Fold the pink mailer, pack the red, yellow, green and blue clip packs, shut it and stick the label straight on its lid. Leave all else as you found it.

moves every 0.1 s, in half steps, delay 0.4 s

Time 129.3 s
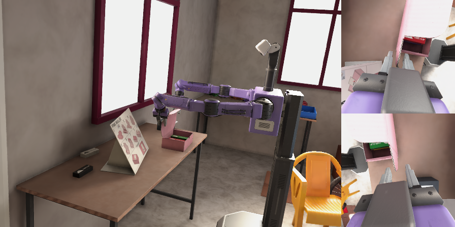C514 R522636818489591459404501528040e612588837 L500638743514588546596499472030e567587681

hold
hold
hold
R500500500500500500497 L500500500500500500497
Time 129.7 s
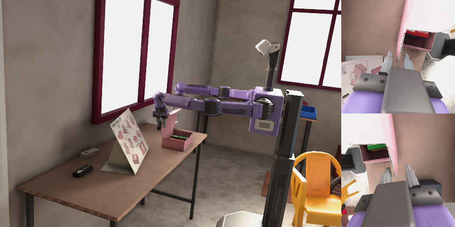C514 R522639817489591460404501528040e612589837 L499639742513591540596499472030e567587681

R500500500500500500497 L500500500500500500497
L500500500500500500497
hold
L500500500500500500497
R500498500500500500497
R500498500500500500497 L500498500500500500497
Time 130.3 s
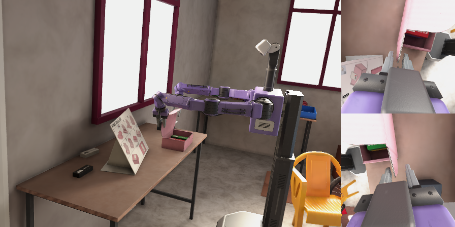C514 R521639817489591460404501528040e612589837 L499639742513591540596499472024e567587681

hold
R500500500500500500497 L500498500500500500497
hold
R500500500500500500497 L500500500500500500497
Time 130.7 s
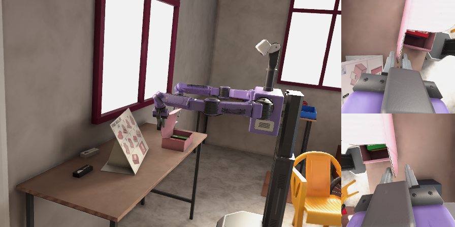C514 R521639817489591460404501528034e612589837 L499639742513591540596499472018e567587681

hold
R501500498500500500497 L500500500500500500497
hold
R500500500500500500497 L503500500500500500497
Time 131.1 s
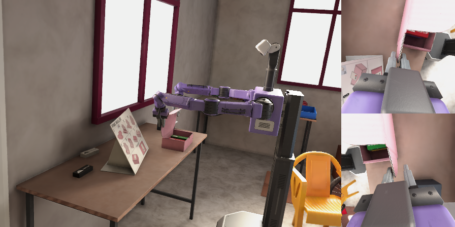C514 R521639817489591460404501528028e612589837 L499639742513591540596499472012e567587681

hold
R500500500500500500497
L500500500
R502500501500500500497
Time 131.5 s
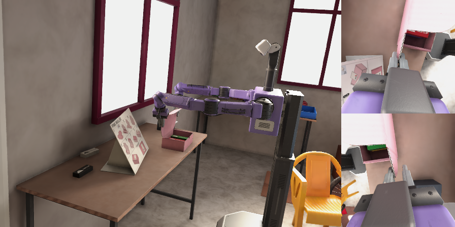C514 R521639817489591460404501528022e612589837 L499639742513591540596499472006e567587681

hold
R500500500500500500497
hold
R500500500500500500497
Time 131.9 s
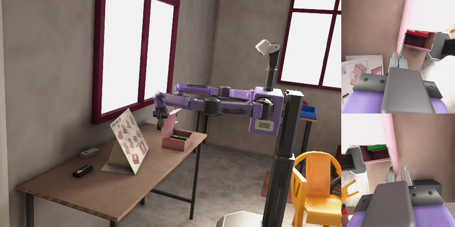C514 R521639817489591460404501528016e612589837 L499639742513591540596499472006e567587681

hold
R500498500500500500497
hold
hold
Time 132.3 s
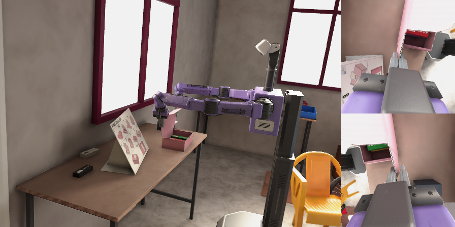C514 R521639817489591460404501528013e612589837 L499639742513591540596499472006e567587681

hold
R501500498500500500497
hold
R504500498500508500500 L503500500500494500500
R508500496500522500506 L508500499500478500500
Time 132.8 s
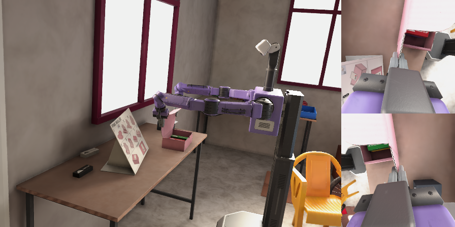C514 R521639817489591460404501528007e612589837 L499639742513591540596499472006e567587681

R513498492500536500500 L514500498500464500500
R517498490500544500500 L520500497500456500500
R518498489500548500500 L524500498500452500500
R520500487497548500500 L523500500500452500500
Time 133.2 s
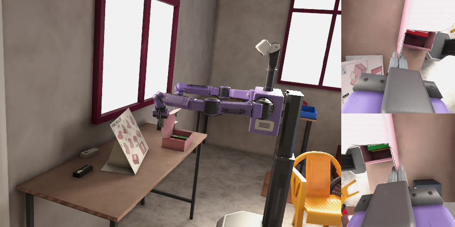C514 R522639817488591460405501531006e613589839 L499639742512591541596499473006e567586679

R518500486497548500500e536492539 L523500502500452500500e512486444
R518498483497548500500e533494532 L524500505500452500500e510490457
R514498481500548500500 L524500508500452500500e510488463
R513498480500548500500 L522500511500452500500e510478473
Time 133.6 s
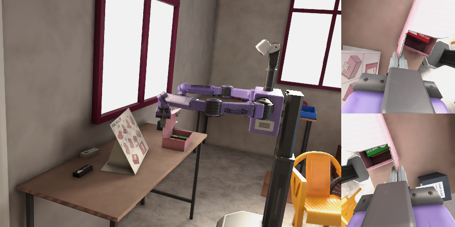C514 R524639816478591465415500553006e620587848 L502639741501591542600499498006e568584666

R511498478500548500500 L522500511500452500500e507478480
R511498478500548500500 L520498513500452500500e506472489
R510498480500548500500 L518498513500452500500e505474494
R508498479500546500500 L518498513500454500500
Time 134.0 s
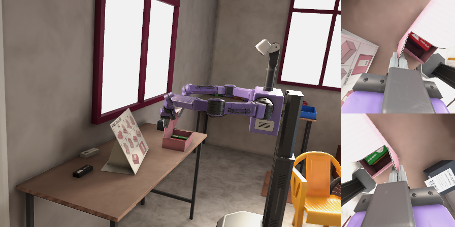C514 R527639814469591472433501575006e625586853 L506639741489591540597500526006e570581658

R506498479500546500500 L516498515500454500500
R504498478500548500500 L516498515500452500500
R504498478500548500500 L514498515500452500500
R503498480500548500500 L512500517500452500500
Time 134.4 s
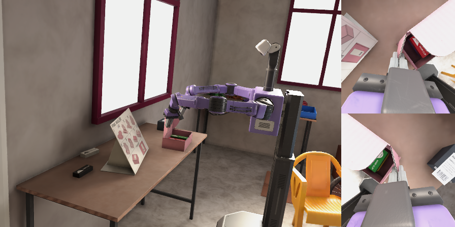C514 R529639811462591481457501590006e627583854 L509639743479591536586500552006e571577657

R503498480501548498500 L512500517500452500500e494476531
R500498480503548500500 L511500518499452502500e495478534
R498500479503548500500 L510500520499452502500e494478541
R494498478502548501500 L507500520497452500500e494480548
